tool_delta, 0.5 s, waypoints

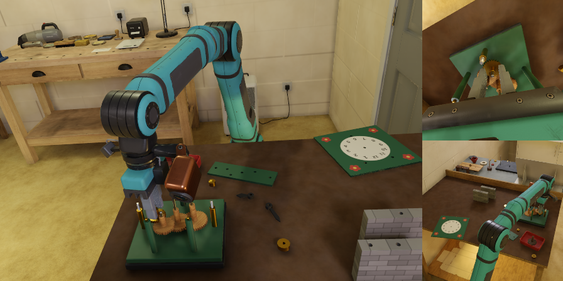R -168 471 533, 0 100 0, 23 0 97, 24. Base. Camera 1453, -5 51 86, 99 10 0

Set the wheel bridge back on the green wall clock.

R497506448500500502550 B500500500
